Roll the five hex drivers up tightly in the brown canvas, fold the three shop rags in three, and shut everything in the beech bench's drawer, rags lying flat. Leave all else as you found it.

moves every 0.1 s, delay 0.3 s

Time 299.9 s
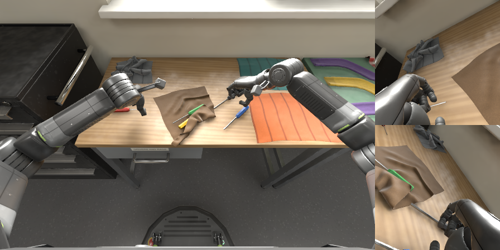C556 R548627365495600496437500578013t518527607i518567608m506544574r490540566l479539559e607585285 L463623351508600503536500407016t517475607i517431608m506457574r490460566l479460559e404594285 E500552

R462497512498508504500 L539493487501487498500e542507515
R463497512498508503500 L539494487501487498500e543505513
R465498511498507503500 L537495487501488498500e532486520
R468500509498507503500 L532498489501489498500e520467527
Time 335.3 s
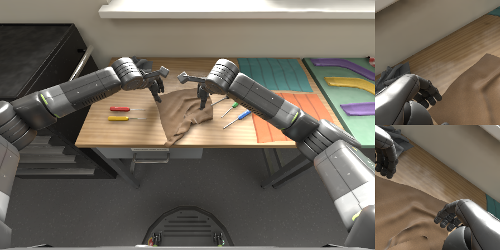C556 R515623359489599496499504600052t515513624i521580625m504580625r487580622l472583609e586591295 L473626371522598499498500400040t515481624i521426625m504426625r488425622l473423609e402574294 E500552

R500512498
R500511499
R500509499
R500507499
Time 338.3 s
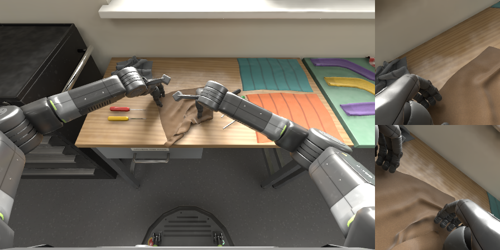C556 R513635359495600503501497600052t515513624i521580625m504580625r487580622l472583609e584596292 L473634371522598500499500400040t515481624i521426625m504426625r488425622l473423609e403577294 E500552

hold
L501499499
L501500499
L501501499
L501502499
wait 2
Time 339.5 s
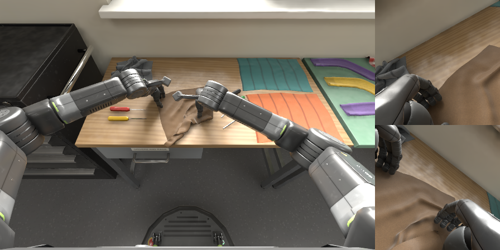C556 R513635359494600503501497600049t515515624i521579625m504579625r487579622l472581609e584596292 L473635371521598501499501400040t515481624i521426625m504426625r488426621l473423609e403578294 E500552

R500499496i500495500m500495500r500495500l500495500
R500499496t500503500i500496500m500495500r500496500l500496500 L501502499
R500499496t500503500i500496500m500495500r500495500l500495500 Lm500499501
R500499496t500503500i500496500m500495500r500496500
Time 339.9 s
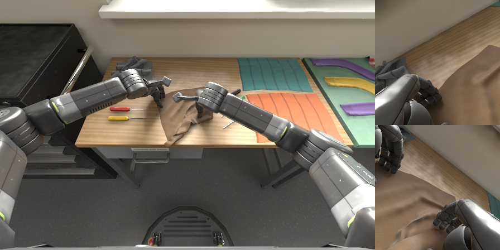C556 R513635358494600503501497600041t515519624i521574625m504575625r487574622l472576609e585596292 L473635371521598501499501400040t515481624i521426625m504426625r487425621l473423609e404578294 E500552

R500499497t500504500i500496500m500495500r500495500l500495500 Lr500499501
R500499497i500496500m500496500
R501498496t500504500i500496500m500495500r500495500l500495500
R501498496t500504500i500496500m500496500
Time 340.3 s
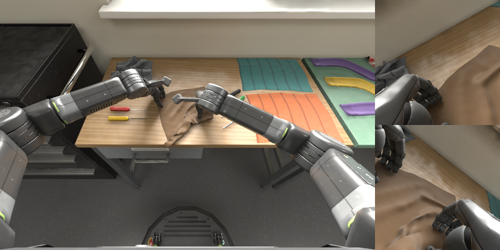C556 R513635356495600503501497600030t515523624i521568625m504568625r487568622l472570609e585597291 L473635372521598501499501400039t515481624i521426625m504426625r487425621l473423609e404578294 E500552

R500499496t500504500i500496500
Rt500504500 Lm500498501r501498501
Ri500499500r500499500
Rt501513497i500494498m500496499r500494500l500494500
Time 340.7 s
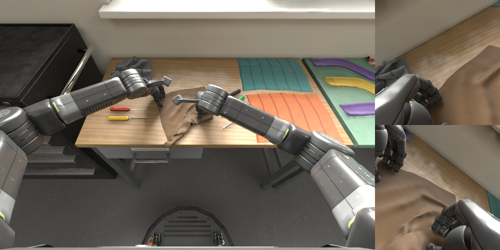C556 R514635355494600503501497600021t515527624i521564625m504563625r487563622l472565609e586597291 L473635372521598501499501400039t515481624i521426625m504426625r487426621l473423609e404578294 E500552

Rt502522492i499488496m500492497r500494500
Ri499489496r500495500l501494500
Rt500507497i500495499m500496499r500497500 Lm500497501
Rt500501500i500497500m500500501r500498500 Lr499499500
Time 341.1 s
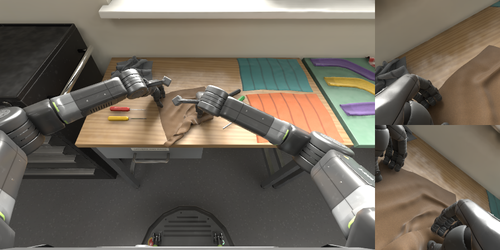C556 R513635354495600503501497600007t516537623i521558624m504559625r487559622l472561609e586597291 L473635372521598501499501400039t515481624i521426625m504426625r488425622l473423609e404578294 E500552

Rt500498501i500498500r500498500l500498500
Rt500496502m500500501r500497500l500498500
Rt500495502i500500501l500498500
Rt500495502 L500503498
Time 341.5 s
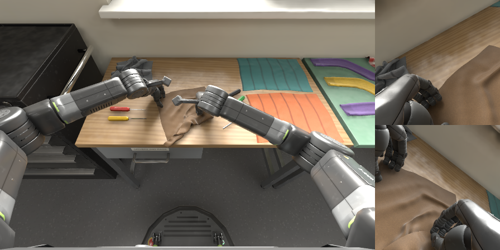C556 R513635355495600503501497600000t516544620i521554624m504555624r487555622l473557609e586597291 L473635372521598501499501400040t515481624i521426625m504426625r488425622l473423609e404578294 E500552

Ri500501501l500499500
Rt499497501r500499500l500498500 L500502498
Rt500501500i500499499m500499500
R501499499t501510497i500494498m500497499
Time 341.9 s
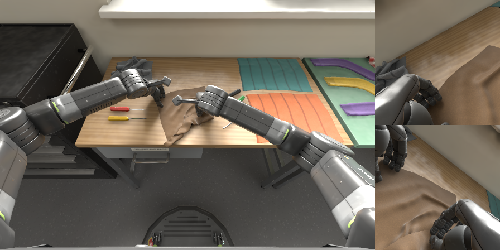C556 R513635355494600503501497600002t516538623i521555625m504555625r487552622l473554609e586597291 L473635372521598501499501400040t515481624i521426625m504426625r487425622l473423609e404578294 E500552

Rt502520493i499490496m500494498
Rt502521490i499489495m500494497r500499500 Lm500497500
Rt502519491i499489495m501494497l500499500
R501499498r500498500
Lr500499501
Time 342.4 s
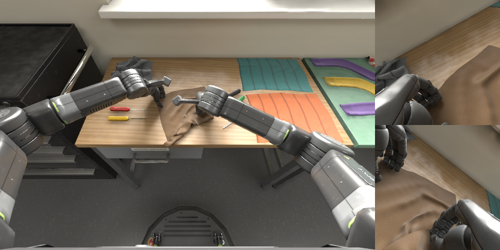C556 R513635354495600503501497600000t516543622i521552624m504553624r487551622l472552609e586597291 L473635371521598501499501400040t515481624i521426625m504426625r487425622l473423609e404578294 E500552

R501500498i500487495l500499500 Lm500499501
R502500498 Lm500500501
R502500498m500493497
R501499498 Lm500501500
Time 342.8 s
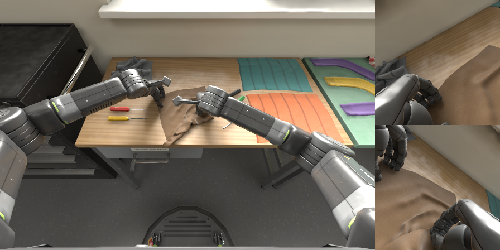C556 R514635354494600503501497600000t516545621i520553624m504553624r487549622l472551609e586597290 L473635371521598501499501400041t515481624i521426625m504424625r488425622l473423609e403578294 E500552

R501499498t502518491m500492497r500499500
Rl500499500 Lr499499500
Ri497487494 Lm500501500
Lm500502500
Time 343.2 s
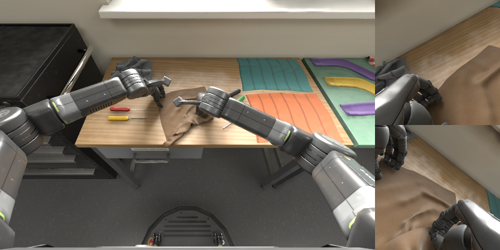C556 R514635353494600503501497600000t516546621i523552625m504553624r487549622l472551609e587598290 L473635372521598501499501400041t515481624i521426625m504424626r488425622l473423609e404578294 E500552

L500503498
hold
Ri500486494 Lr500499500
hold
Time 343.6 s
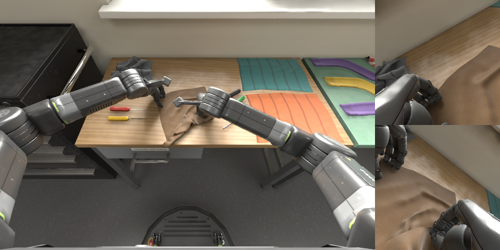C556 R514635353494600503501497600000t516546621i520553625m503552624r487548622l472550609e587598290 L473635372521598501499501400040t515481624i521426625m504425625r487425622l473423609e404578294 E500552

hold
Rm501493497 L500502498
hold
Rt502518492 L500503498m500502500
Rr500499500
Lr500499501
Rt502518491i497486494l500499500
R501498499m501492496
R501495498
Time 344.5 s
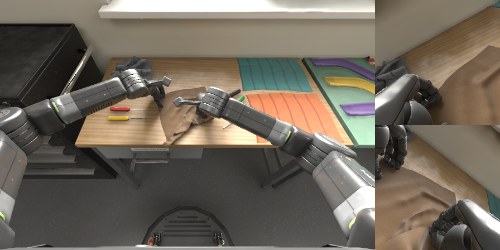C556 R514635353494600503501497600000t516546621i523553625m503552625r487547622l472550609e587598290 L473635372521598501499501400040t515481624i521426625m504426625r487425621l473423609e404578294 E500552

R501492497i499484493
R501490497t503519491 L500502498m500499500
R502490497
R502490497
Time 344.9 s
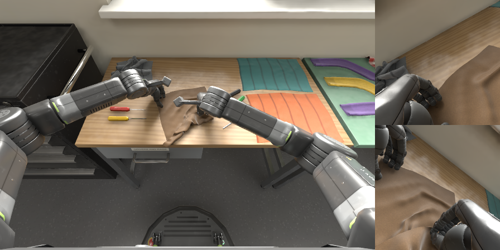C556 R515633353494600503501497600000t516546621i519554625m503552625r487547622l472549609e587597290 L473635372521598501499501400039t515481624i521426625m504427625r488425622l473423609e404578294 E500552

R501490497
R501491497
R501493498
R500495498
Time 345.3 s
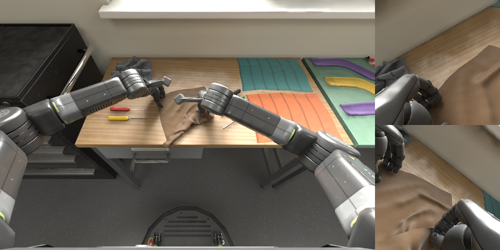C556 R515629352494600503501497600000t515546622i517554625m503552625r487547622l472549609e588596291 L473635372521598501499501400040t515481624i521426625m504426625r488425622l473423609e404578294 E500552

R500497499
R500498499
hold
hold
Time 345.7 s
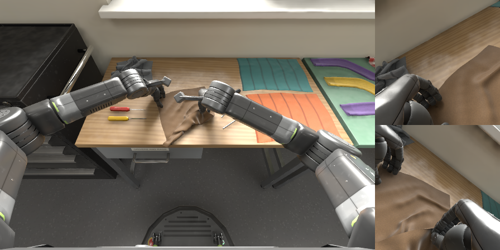C556 R515628351495600503501497600000t515546622i517554625m503552625r487547622l472549609e588596291 L473635372521598501499501400040t515481624i521426625m504426625r488425622l473423609e404578294 E500552

R501497497501499500500
R503495494503499500500e508497498
R505493490506497501500
R506490487508496502500
R507489484509495502500
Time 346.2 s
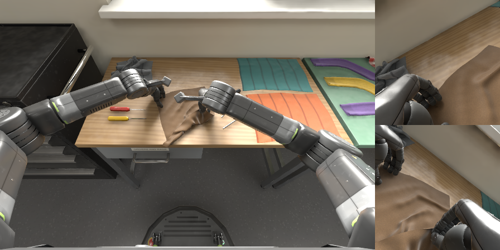C556 R516627350494600505500495600000t515546622i517554625m503552625r487547622l472549609e590595290 L473635372521598501499501400040t515481624i521426625m504426625r488425622l473423609e404578294 E500552

R508489484509495502500
R509493483509495502500
R509497482509496503500
R509500481509496503500
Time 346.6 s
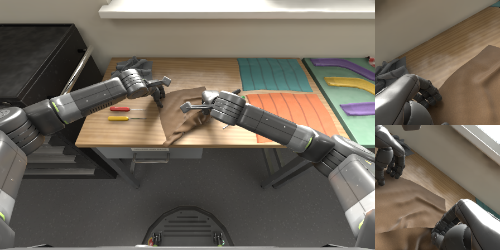C556 R518622345491598517493482598000t515546622i517554625m503552625r487547622l472549609e598595285 L473635372521598501499501400040t515481624i521426625m504426625r488425622l473423609e403578294 E500552

R509502480509495503500
R510503480509495503500
R510504480509496503500
R508505481508497503500e518500476
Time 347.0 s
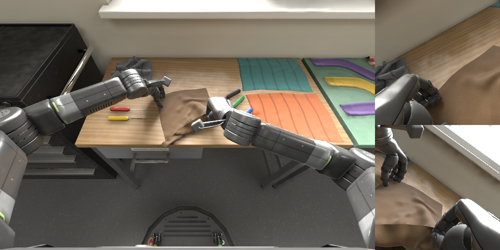C556 R522622338486595529488469594000t515546622i517554625m503552625r487547622l472549609e607597276 L473635372521598501499501400040t515481624i521426625m504426625r488425622l473423609e403578294 E500552

R506507483508497503500e515500478
R505508485507498502500
R504509486507499501500
R503510487506500501500
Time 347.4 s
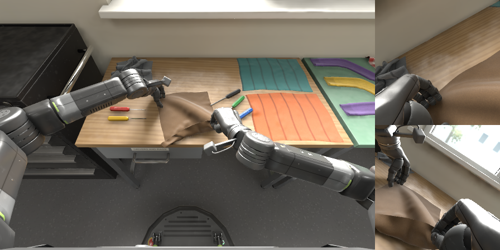C556 R525624331480589540485457589000t515546622i517554625m503552625r487547622l472549609e615597265 L473635372521598501499501400040t515481624i521426625m504426625r488425622l473423609e403578295 E500552

R502510487506500501500 L500503499
R503510488506500501500 Lr499500500
R503509489506500501500
R502507491504500501500 L500502498
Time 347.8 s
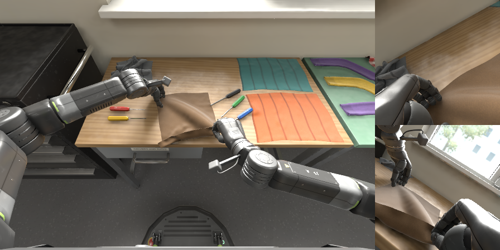C556 R527628326478586547485450585000t515546622i517554625m503552625r487547622l472549609e617599259 L473635372521598501499501400040t515481624i521426625m504426625r488425622l473423609e403578295 E500552

R500504494503500501500
R500502497 L500503499
Lr501500500
hold
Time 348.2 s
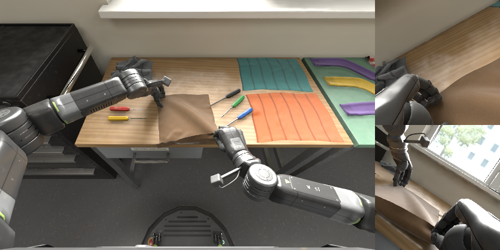C556 R527631322477582553486443581000t515546622i517554625m503552625r487547622l472549609e618601252 L473635372521598501499501400040t515481624i521426625m504426625r487425621l473423609e403578295 E500552

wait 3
R500499500 Lm499499501r500500501
Lm499498501
Lr499499501
hold
hold
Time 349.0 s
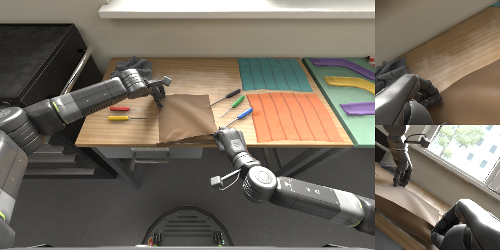C556 R528631322476581554486442581000t515546622i517554625m503552625r487547622l472549609e618601251 L473635372521598501499501400039t515481624i521426625m504426625r488425621l473423609e404578295 E500552

hold
Lm500498501
Rt502512494i503487495m501496498r500504500l500504500
Rt500496500i503500499m501505500r500511501l499510501 Lm501498501
Rt499484503i502509500m501512500r500513500l500515500
Rt499481503i501510500m500513500r500514500l500515500
Ri501509500m500509500r500508499l501509499
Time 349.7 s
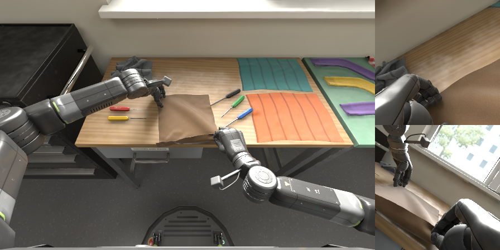C556 R528631322476581554486442581000t516546622i520554626m504552625r487550622l472551609e618601251 L474635372521598501499501400040t515481624i521426625m504426625r487425622l473423609e404578295 E500552

Rt500494500m500503500r500505500 Lm500498500
Rt500499500 Lr500499500
hold
hold
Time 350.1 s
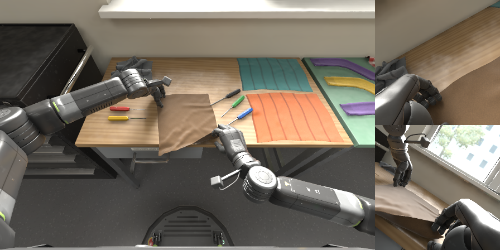C556 R528631322476581554486442581022t515528624i521564625m504566625r487564621l472567609e618601251 L473635372521598501499501400040t515481624i521426625m504426625r487425622l473423609e404578295 E500552

hold
Lr500499501
Lm499499501
R499499499 L499502499
R499499498 L499501499
R500498498499501499500 L499498499
R500496499497501499500 L499494499
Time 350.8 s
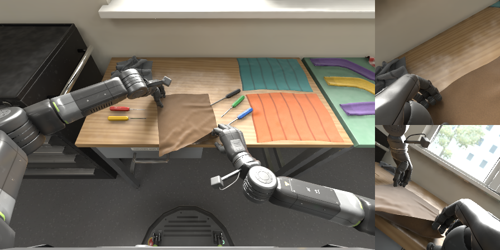C556 R528631322476581554486442581023t515528624i521565625m504566625r487566622l472567609e618601251 L473635372521598501499501400040t515481624i521426625m504425625r488425622l473423609e404578295 E500552

R500491500495501499500 L500490498
R499487500493501499500 L500487495500500500500t500498500i500502500m500503499r500503500l500503500
R499483499491502499500 L500488489t500495500i500505500m501507499r500506499l500506500
R499481499489502498500e497492520 L500490483499500501500r500506499
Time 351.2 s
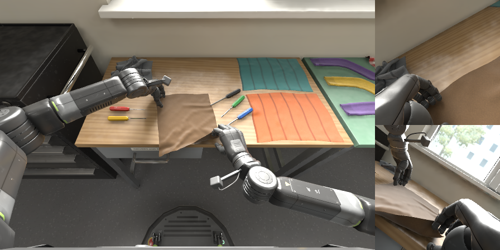C556 R528630321478583551486445582023t515528624i521565625m504566625r487566622l472567609e618601252 L473633371521598500499500400040t515481624i521426625m503424626r488424622l473423609e403577294 E500552

R498483502488502498500e495491524 L502492476498500501500t500496500i500505500m500505500r500506500l500505500
R498487506487503498500e492494526 L503494471498500502500t500496500i500505500m500504500r500504500l500504500
R497492511486503499500e488497526 L502496468497500502500t500496500r500503500
R495495516485504499500e484497529 L502495466t500494499i500503500
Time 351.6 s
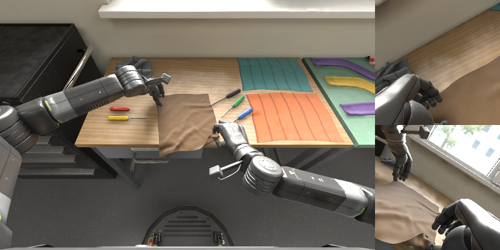C556 R527624321481590540487457590023t515528624i521565625m504566625r487566622l472567609e616598260 L474629366520598499499500400030t515476624i521430625m504431625r488430621l472428609e400576293 E500552

R494498520485505499500 L502495466498500501500t500499500i500501500m500501500
R494499521485505499500 L503496466497500502500t500496499i500503499m500501500
R495500521485504499500 L502496469497500502500t500501500i500499500e494496497
R495500520485504500500 L502498471i500499500
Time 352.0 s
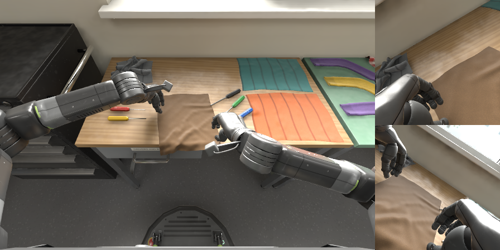C556 R526622326484596521492477597023t515528624i521565625m504566625r487566622l472568609e610597272 L475627352519598497499497400021t515471624i521435625m504434625r488434622l472432609e396576290 E500552

R496503517487504500500 L502501477498500501500
R497506513491503500500 L502505483
R498509508494502500500 L502508490
R499512503 L500509496
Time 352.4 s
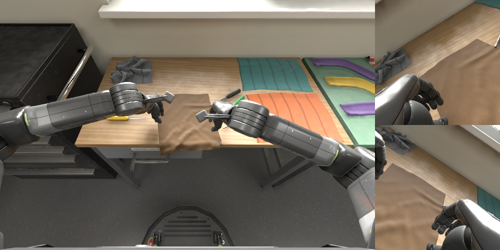C556 R524622334485599500498499600023t515528624i521565625m504566625r487566622l472568609e602595281 L475627340516598494500494400021t515471624i521435625m504435625r488434622l472432609e393575288 E500552

R500513500 L500507498
R500512499 L500505499
R500508499
R500505499
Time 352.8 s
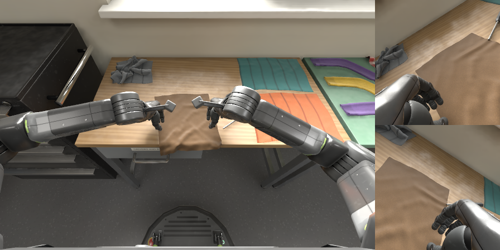C556 R523627337485599493500507600023t515528624i521565625m504566625r487566622l472568609e600597282 L476630336516598493500493400021t515471624i521435625m504435625r488434622l472432609e393577287 E500552

hold
hold
hold
hold
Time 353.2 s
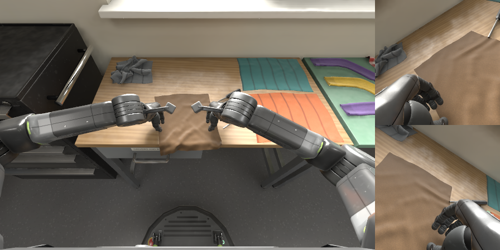C556 R523631337485599493500507600023t515528624i521565625m504566625r487566622l472568609e600598281 L476631336516598493500493400021t515471624i521435625m504435625r488434622l472432609e394578287 E500552

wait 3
R502501499501499501500 L502500498501499500500
R503503499502498501500 L504502497502498500500
R505505500503496501500 L506505495503496500500
R506506500504495502500 L507506494504495500500
R506506500503495502500 L506504495504496499500
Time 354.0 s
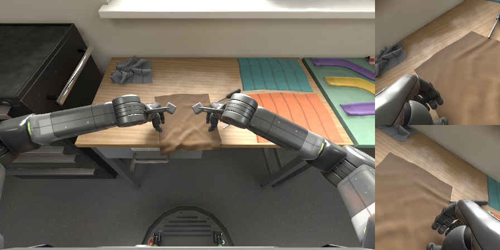C556 R523631337484599494499506600023t515528624i521565625m504566625r487566622l472568609e602598280 L477632336516599494501494400021t515471624i521435625m504435625r488434622l472432609e394578287 E500552

R504504500503497501500 L504502496504497499500
R502501500 L502501498502498500500
hold
R500499499
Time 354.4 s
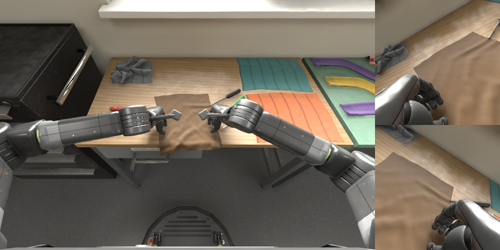C556 R525634337482598498492501600023t515528624i521565625m504566625r487566622l472568609e605598276 L479634335517599501507499400021t515471624i521435625m504435625r488434622l472432609e396582287 E500552

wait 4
L499499499
hold
hold
hold
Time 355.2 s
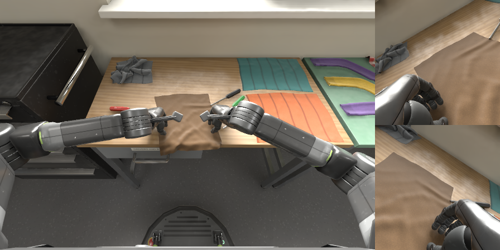C556 R526634337483598498492500600023t515528624i521565625m504566625r487566622l472568609e605598276 L479634335517599501508500400021t515471624i521435625m504435625r488434622l472432609e396582287 E500552

L500500499
R500500499
R500501499 L501501499
R500501499
L500500499
R499500499
